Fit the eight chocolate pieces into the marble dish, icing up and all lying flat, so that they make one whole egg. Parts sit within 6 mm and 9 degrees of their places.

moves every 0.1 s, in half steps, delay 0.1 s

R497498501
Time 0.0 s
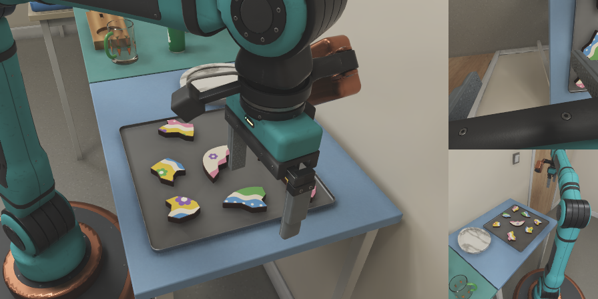C539 R516583336500600500455500589110

E491503
E467510
E433520
E399530
E376537
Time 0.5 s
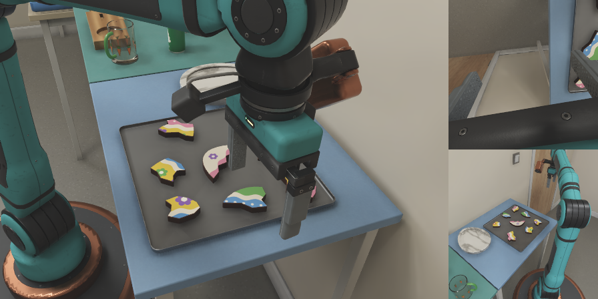C539 R516583336500600500455500589110

E367540
E374537
E397530
E432520
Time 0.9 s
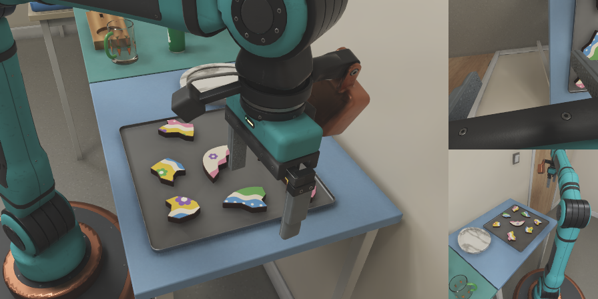C539 R516583336500600500455500589110

hold
hold
hold
hold
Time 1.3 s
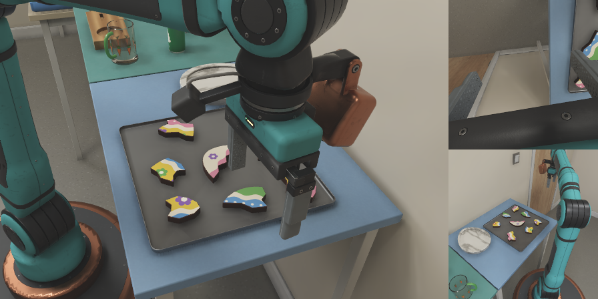C539 R516583336500600500455500589110

hold
hold
R495504515500498500461
R492516534500494500500
R485540573500486500500
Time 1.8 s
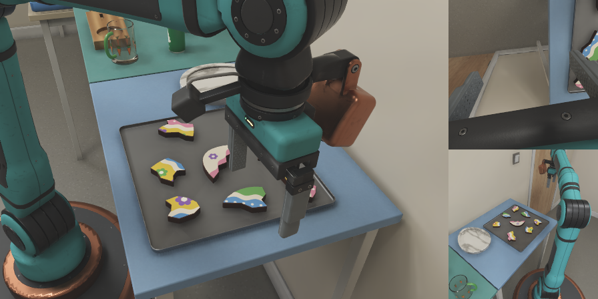C539 R516584338500600500454500589085

R480562609500480500500
R476582637501474498500
R472590652501472498500
R472594657501470498500
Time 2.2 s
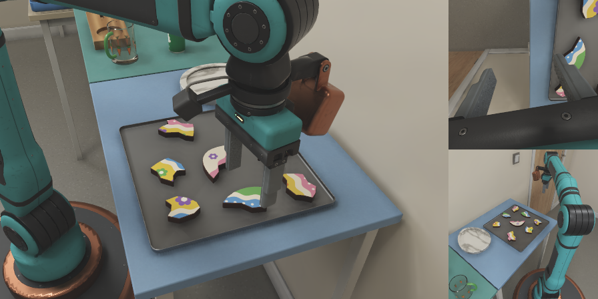C539 R513595357500600500443500583071

R471594659500470500500
R472596661500470500500
R471596662501470498500
R472596662501470499500
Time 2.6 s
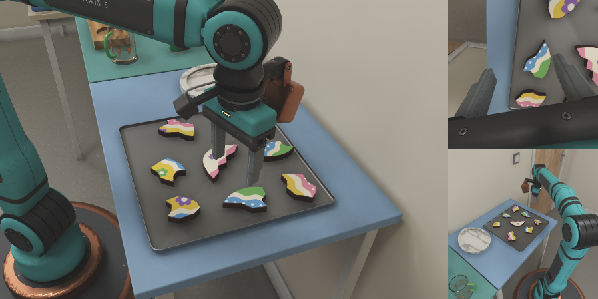C539 R510609378499600499432500574071

R471594660501470499500
R471594658501470499500
R474588649503472500500
R478570619503476500500
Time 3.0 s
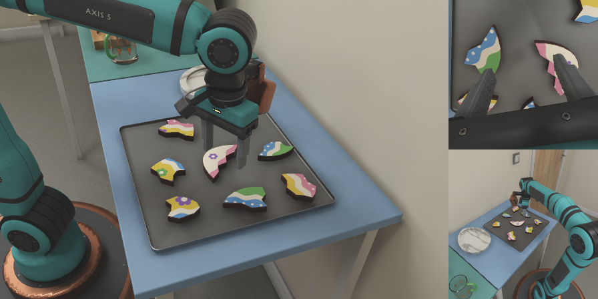C539 R506624403500600499421501562071

R485548584503484500500
R490524546
R496510522502496499500
hold
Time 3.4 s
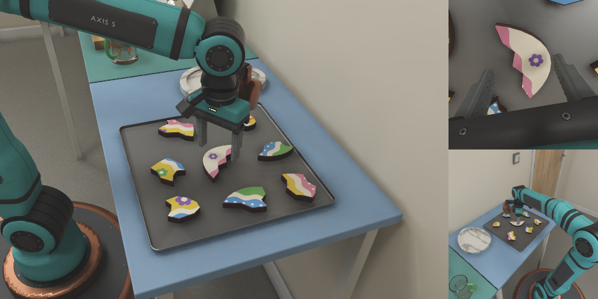C539 R503632417500600500416500554071

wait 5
R497496499
hold
hold
R493498507
R490502514
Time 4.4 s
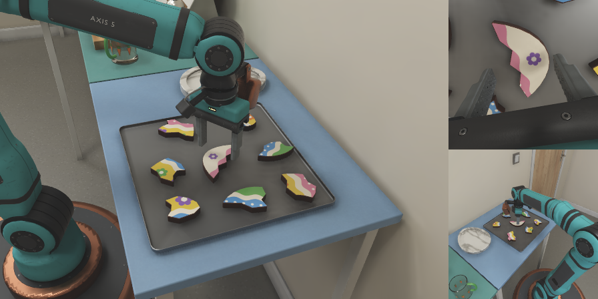C539 R503632417500600500416500554071

R488512515
R492524510
R495530503
R497532499
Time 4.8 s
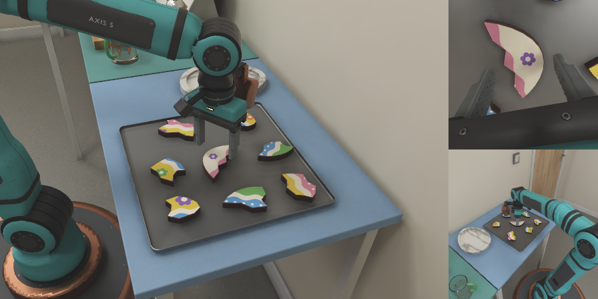C539 R502633419500600500416500554071

R497524499
R497518499
hold
hold
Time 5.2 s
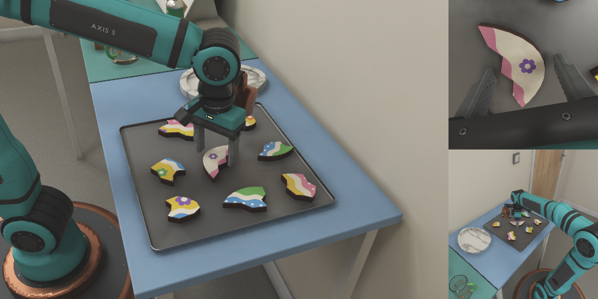C539 R502638419500600500416500554071

R500500500
R500498500500500500480
hold
R497498499
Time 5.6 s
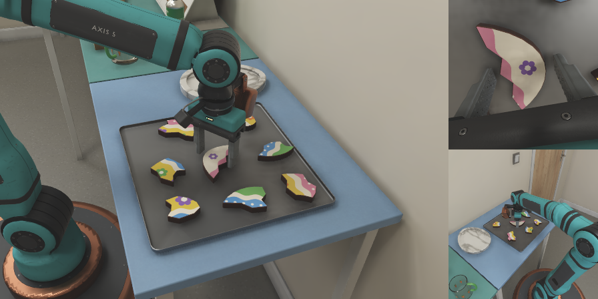C539 R502639419500600500416500554065

hold
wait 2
R498484501
R499468506500502500500
R503444524500518500500
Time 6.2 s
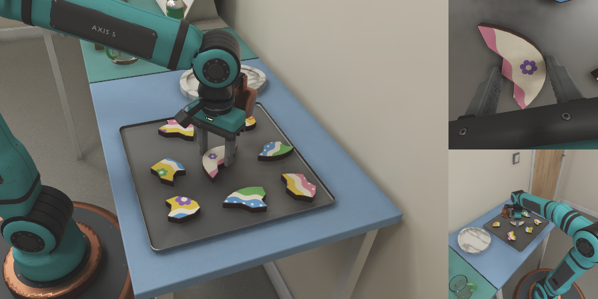C539 R502639419500600500416500554054

R510430548500538500500
R521438585500566500500
R527458615500588500500
R531480636501604499500
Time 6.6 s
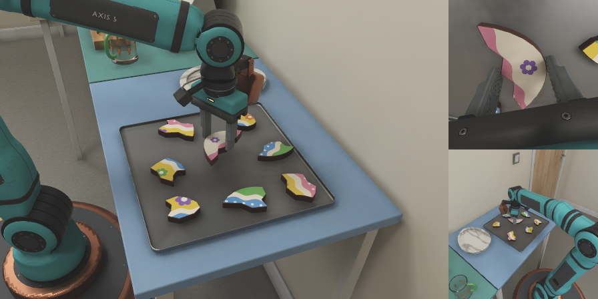C539 R504629427500600500430500571054

R533490645501612498500
R533496649501616498500
R534498651501616498500
R535498652502618499500
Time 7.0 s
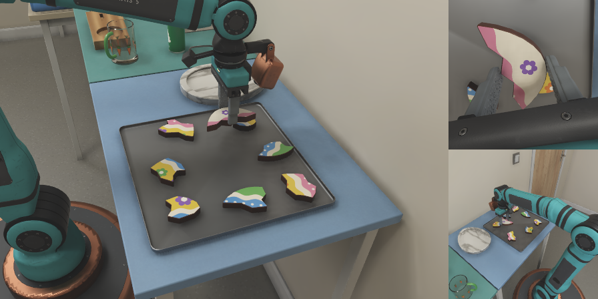C539 R509627446500600499475501597054

R535498654502618498500
R536498656502620500500
R535500656502622500500
R536502658502622499500
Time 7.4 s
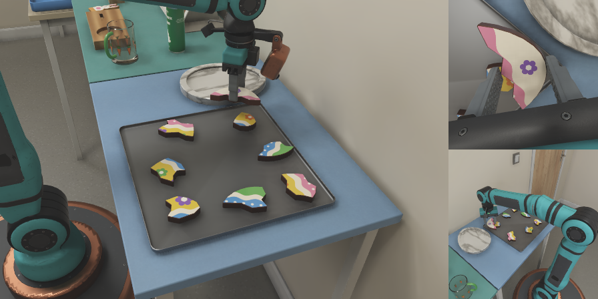C539 R515627470500600499537500593054

R536508658502624499500
R537512658500622500500
R532514635502604501500
R522512598502578501500
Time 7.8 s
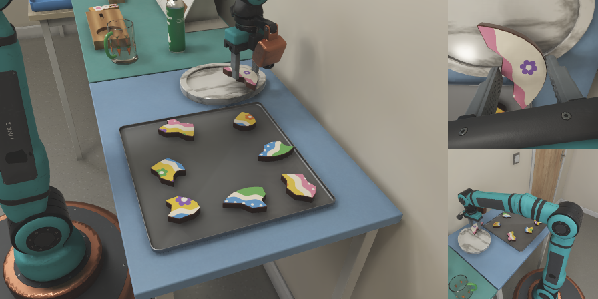C539 R521629498500600499591500543054

R512506558502548501500
hold
hold
hold
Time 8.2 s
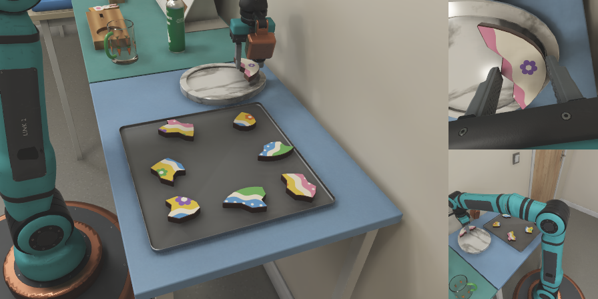C539 R524630508500600500599501517054

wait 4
R500498498
R501500494500498498500
R501504494
R499506494
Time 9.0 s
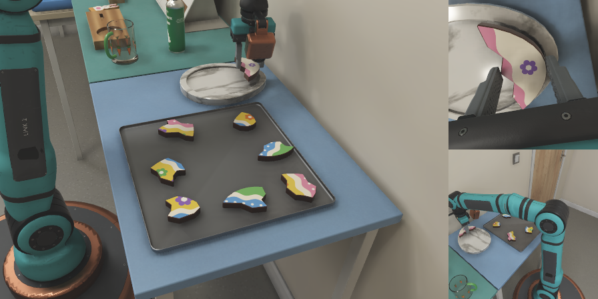C539 R524630508500600500599500516054

R498506498
R498508498
R498508500
R498510500
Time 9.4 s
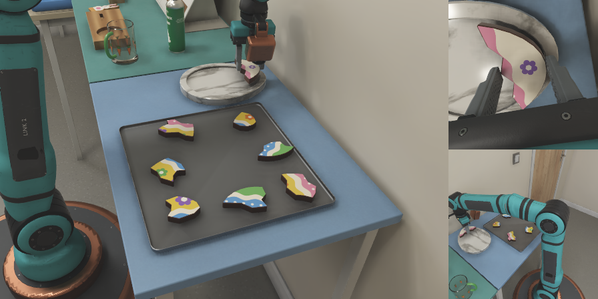C539 R524632508500600500599500517054

R498508500
R498508498
R498508498
R498508498
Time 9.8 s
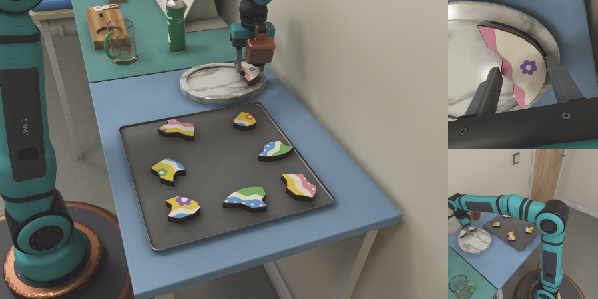C539 R524634508500600500599500517054

R498508500
R498506500500500500510
R500502500500500500506
hold
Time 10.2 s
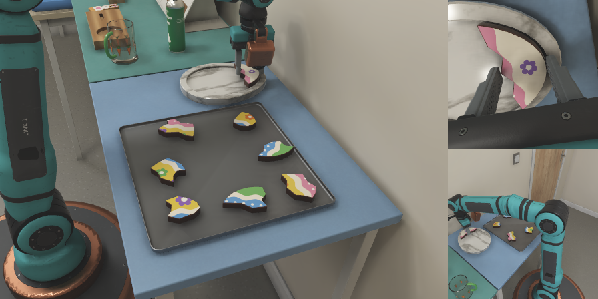C539 R524635508500600500599500517064

R500496498
R498490498
R498486498
R498484498
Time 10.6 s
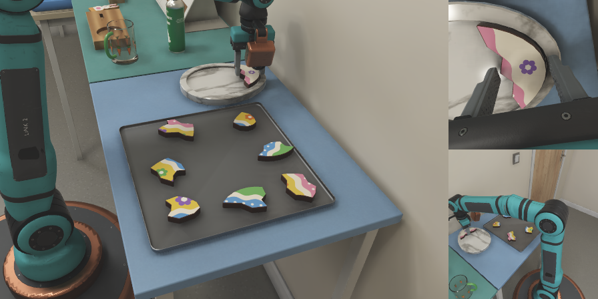C539 R524635508500600500599500517060

R498488500
R498492500
hold
hold
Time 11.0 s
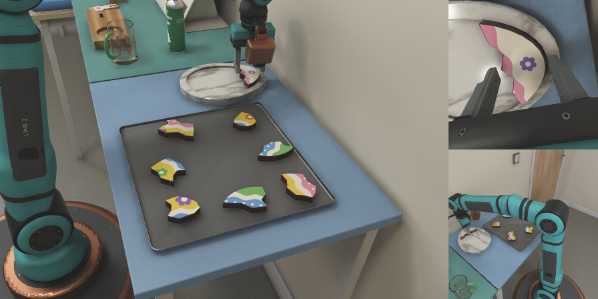C539 R524634508500600500599500517060

R497490495
R494480489500498500515
R480468460500490500500
R466462429500482500500
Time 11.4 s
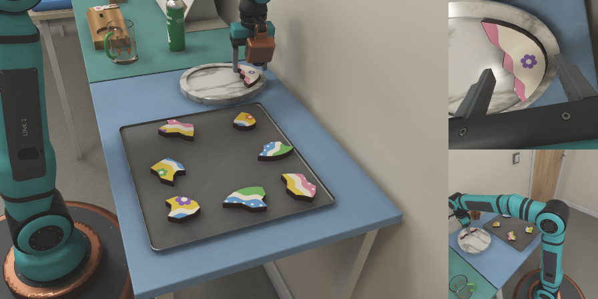C539 R523632506500600500598500518075

R447466391500474500500
R434476366500468500500
R427488348500464500500
R424494342500462500500
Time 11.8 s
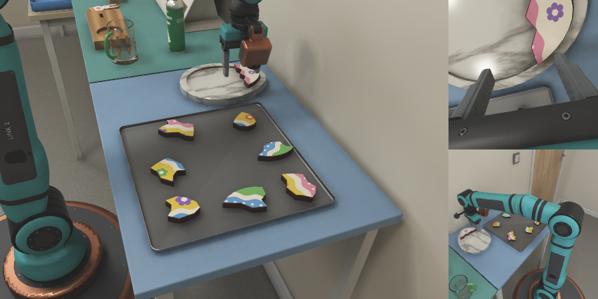C539 R515627487500600500594500533075

R420498341500460500500
R421498340498460499500
R421500340498460499500
R422498339498462499500
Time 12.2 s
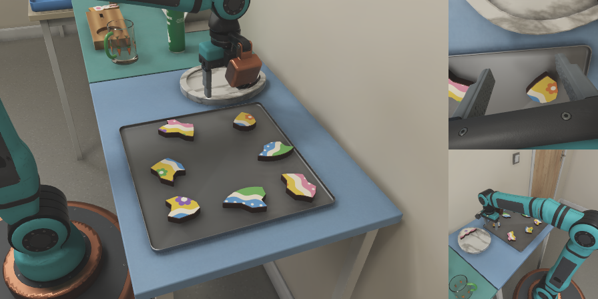C539 R504627466500600501586500550075

R421498338498462499500
R422498339497462500500
R421502340497460500500
R421508340497460500500
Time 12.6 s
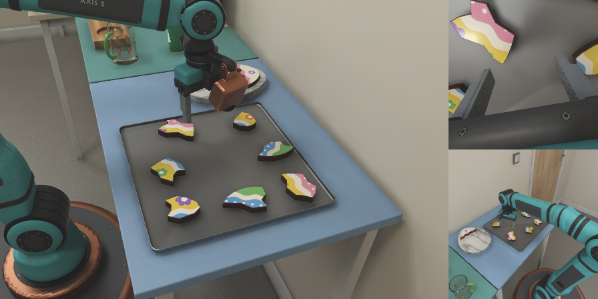C539 R492627440500600501574499567075

R423516343497462500500
R427522352497464500500
R442522381498472501500
R459516416498480501500
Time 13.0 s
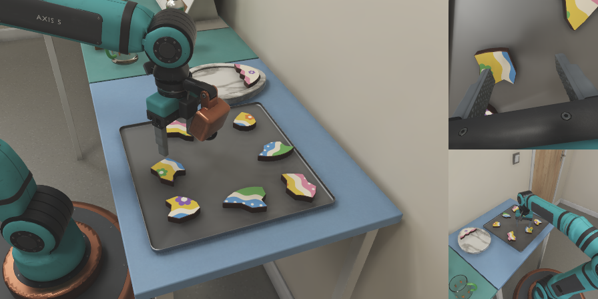C539 R479631414500600501557499582075

R477510453498488501500
hold
hold
hold
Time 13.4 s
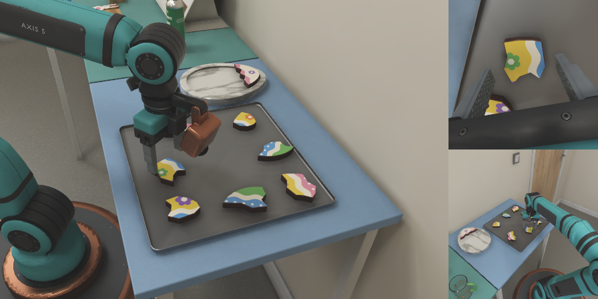C539 R477632409500600500553500585075

hold
R499510498
R499522498
R499532498
R499534498
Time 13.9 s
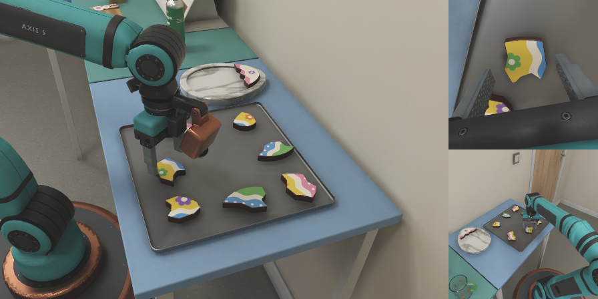C539 R477633409500600500553500585075

R500526500
R500518500
R498510501
R497506499
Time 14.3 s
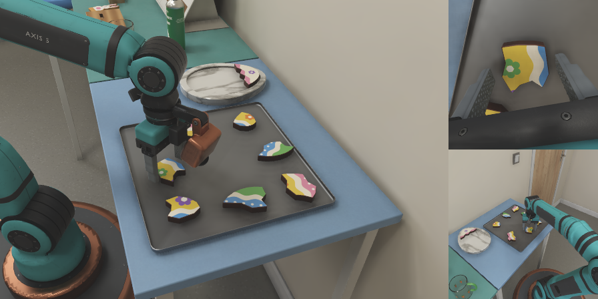C539 R477638409500600500553500585075

hold
hold
hold
R499498498499500498480
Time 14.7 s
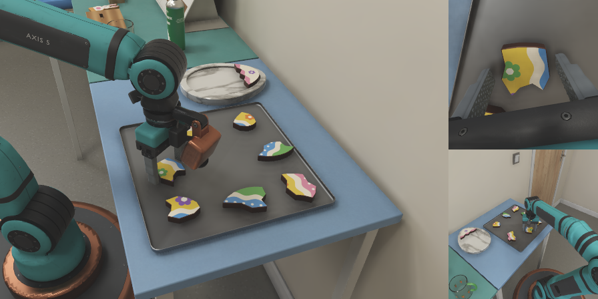C539 R477639409500600500553500585075

hold
hold
hold
hold
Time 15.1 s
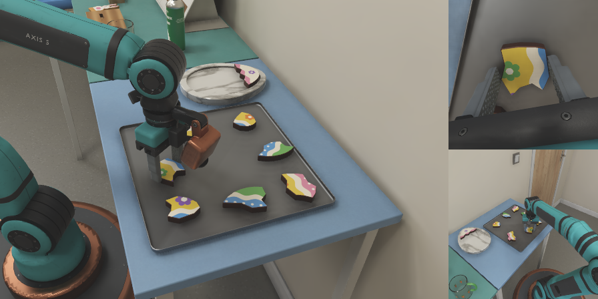C539 R477639409500600500553500585058

R498498501500500500497
R498498501500500500497
hold
R499498498
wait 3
R497484499
R499468503502496499500
R504442518502482499500
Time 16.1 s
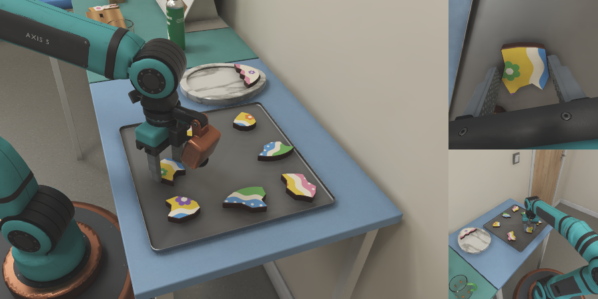C539 R477637409500600500552500585058

R512428539500464500500
R524436572500434500500
R534456600500408500500
R540478620500390500500
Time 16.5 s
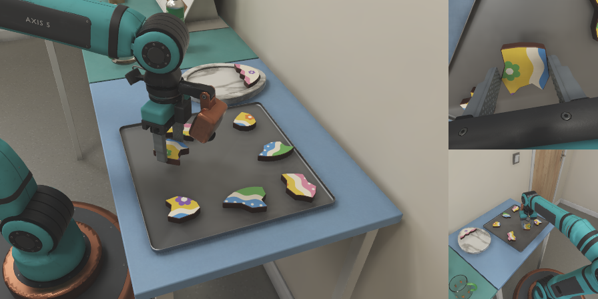C539 R480628417500600500526500596058

R542490630501380502500
R544496634502376502500
R546498634502376500500
R546500635502376500500
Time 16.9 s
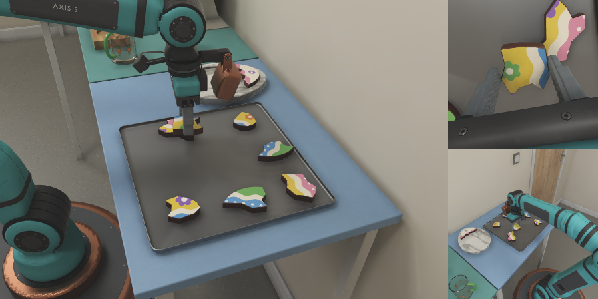C539 R487627438500600499462501593058

R544500637502376501500
R545500636502374501500
R545500636503374500500
R545502636503374500500
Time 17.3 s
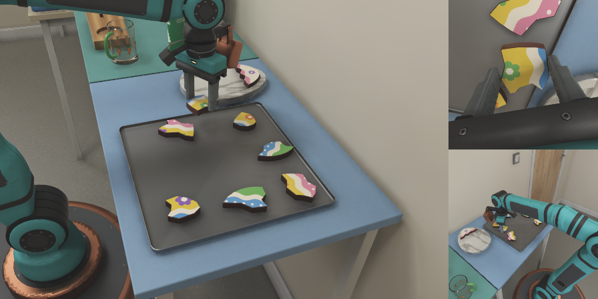C539 R494627456500600499417500556058

R543506636503376501500
R544514633503378501500
R542520627502384502500
R532520600502408500500
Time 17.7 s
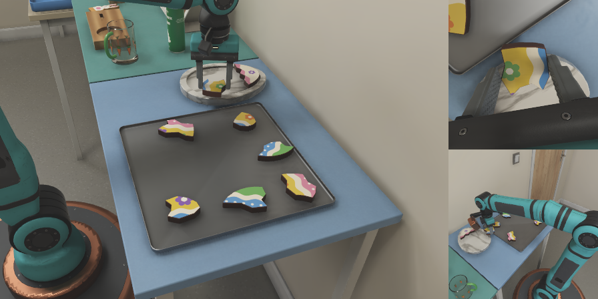C539 R501628477500600500400500492058

R523516570502436500500
R511508539502464501500
hold
hold
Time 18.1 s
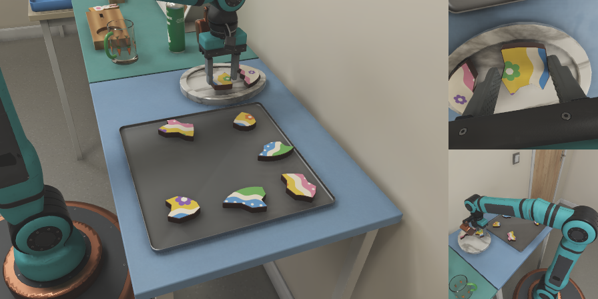C539 R505631488499600500409499458058

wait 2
R498498499
R498502499
R498506499
R498508499
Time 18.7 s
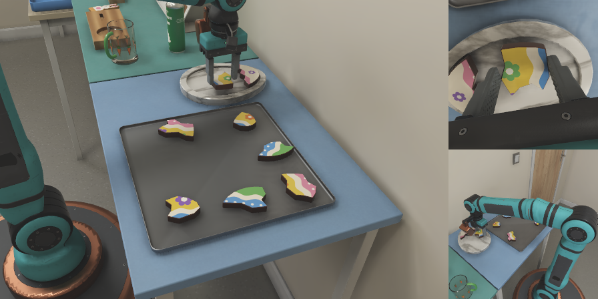C539 R505631489499600500410499457058

R498510499
R498510499
R498510499
R498510499
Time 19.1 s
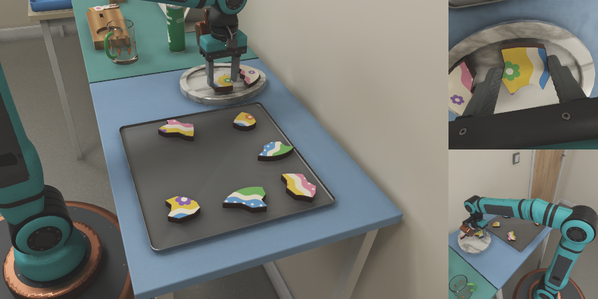C539 R505633489499600500410500457058

R498512499
R498512499
R498510499
R498508499
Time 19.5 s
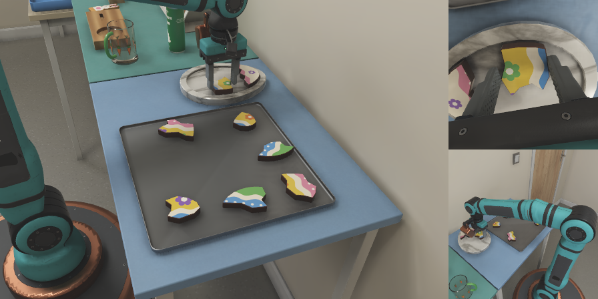C539 R505635489499600500410499457058

R498504499499500497506
hold
hold
R498498499500500500500
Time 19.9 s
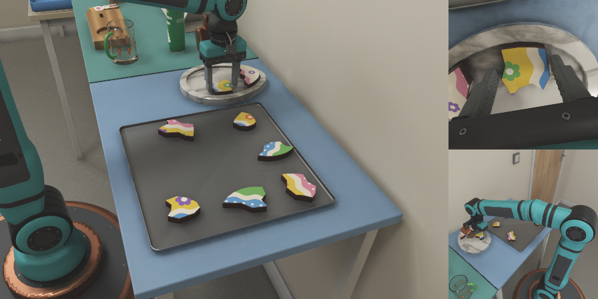C539 R505636489500600500410500457064

hold
R498494499
R498488499
R498484499
R498482499
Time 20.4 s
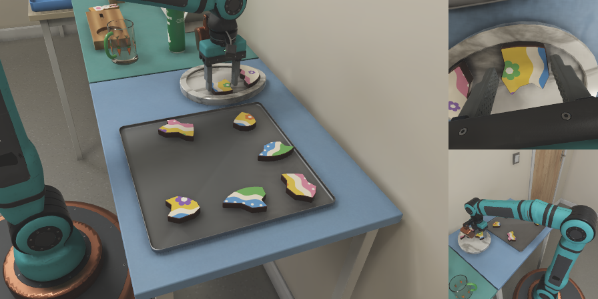C539 R505635489500600500410500457064

hold
hold
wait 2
R497490496
R494480490500502500536
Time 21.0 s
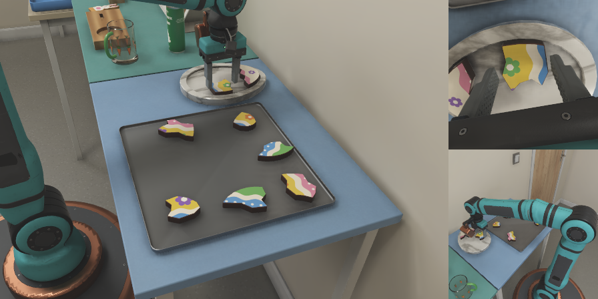C539 R505634489500600500410500457064

R479468465500506500500
R462462435500510500500
R440466401500516500500
R424478376500520500500
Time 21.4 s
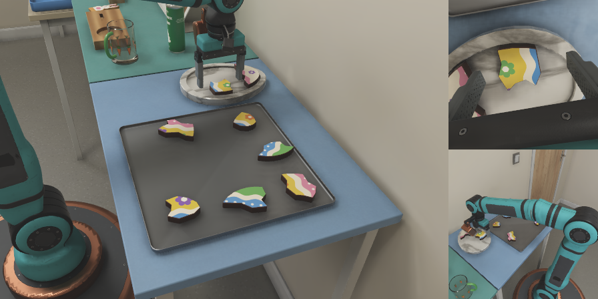C539 R502630485500600500409500459100

R415492362500524500500
R413504356500524500500
R412516358500524500500
R417522366498522499500
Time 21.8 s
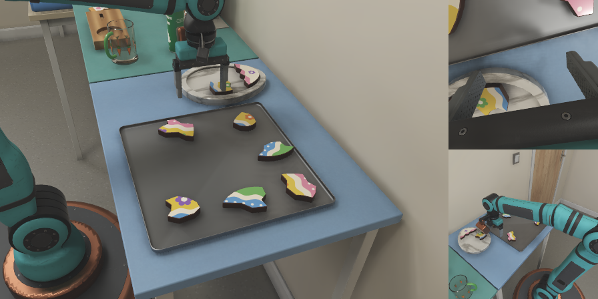C539 R490628465500600501405500470100

R432522394498518499500
R453518424498514500500
R475510457
hold
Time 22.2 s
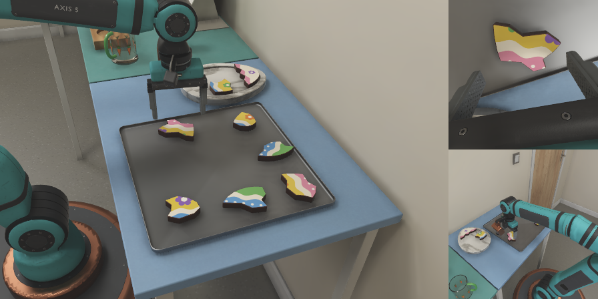C539 R479632446500600501402500481100

hold
hold
hold
R498512498
R498524498
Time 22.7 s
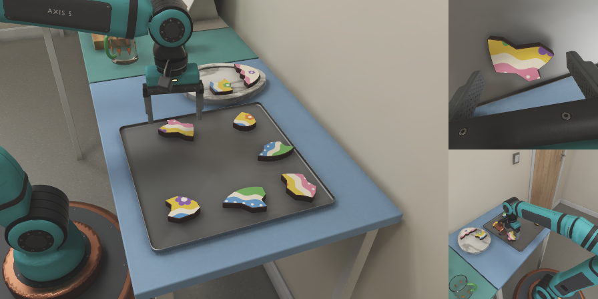C539 R478632444500600500402500482100

R498532498
R498532500
R498526500
R498518500
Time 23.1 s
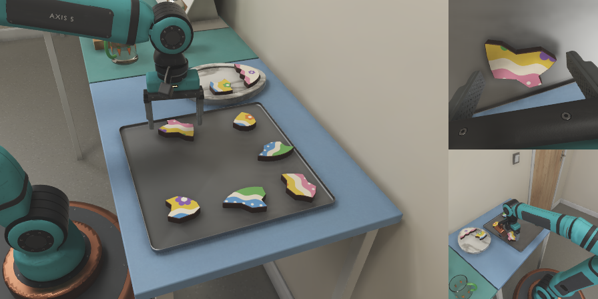C539 R478636444500600500402500482100

R498510500
R498506500
hold
hold
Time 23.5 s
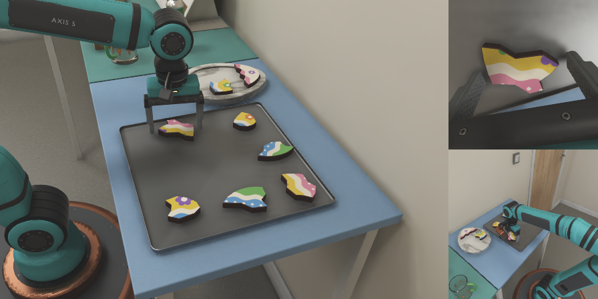C539 R478639444500600500402500482100

R498498500500500500481
hold
hold
hold
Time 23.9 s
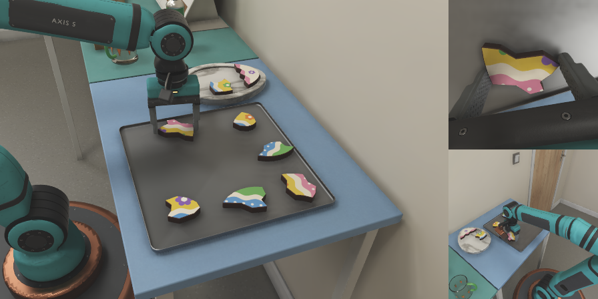C539 R478639444500600500402500482084

hold
R498498498500500500497
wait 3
R498484500
R501468504500502500500
R511442518500510500500
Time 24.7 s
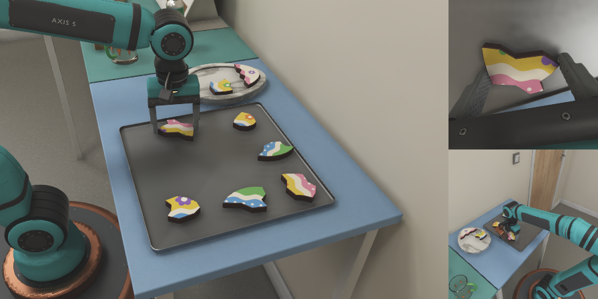C539 R478638444500600500402500482083

R527428542500524500500
R552436576500544500500
R574456607500562500500
R588478630500574500500
